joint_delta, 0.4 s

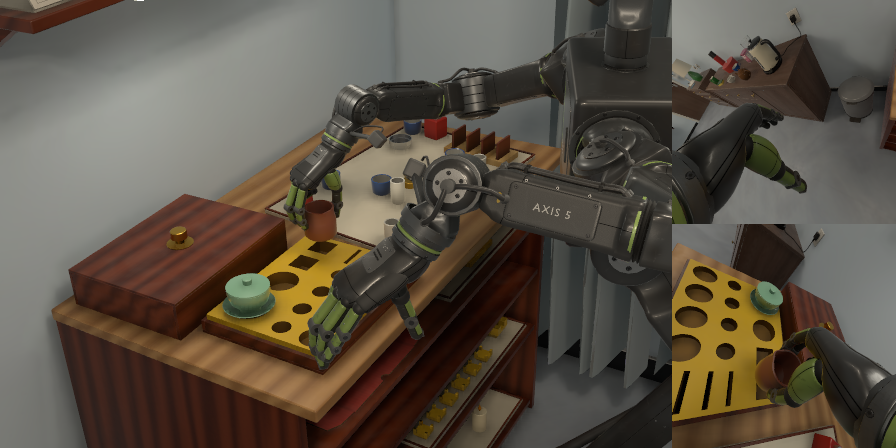R joints 55 39 -56 98 60 -66 8, 537 -127 915, 1 0 -100, 77 64 1, 54, tips 15 9 125, 24 78 125, 6 77 125, -10 43 56, -22 42 51. L joints 60 113 -47 122 84 -67 41, 341 489 1097, 0 0 -100, -92 -38 0, 96, tips 15 12 123, 21 -106 124, 4 -106 125, -13 -107 122, -28 -104 102. Torso joints 424. Base. Camera 185 1368 1750, 18 -86 -49, -98 -18 -6

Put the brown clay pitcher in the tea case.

R550334453383339458696485t501524497i499488498m500488497r500499500l501500500 L501501500501501500500500 B500500500
